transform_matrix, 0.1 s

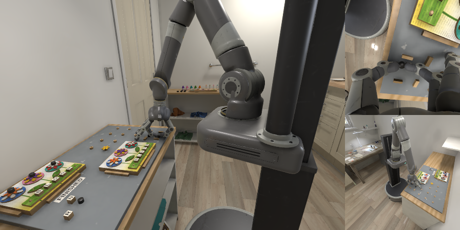R 451 -3 24, 9 6 -99, 82 57 10, 12, tips 0 -20 158, 30 111 168, 0 15 160, -30 117 164. Base. Camera -38 593 401, 52 -79 -32, -84 -54 -5
matrix: -0.570 0.817 0.089 0.451 0.821 0.568 0.056 -0.003 -0.005 0.105 -0.995 0.024; gripper: 0.012; thumb: 0.000 -0.020 0.158; index: 0.030 0.111 0.168; middle: 0.000 0.015 0.160; ring: -0.030 0.117 0.164
base: 0.000 0.000 0.000

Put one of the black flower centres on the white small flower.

matrix: -0.570 0.816 0.090 0.452 0.821 0.568 0.057 -0.001 -0.005 0.106 -0.994 0.046; gripper: 0.000; thumb: 0.000 -0.018 0.157; middle: 0.000 0.012 0.159
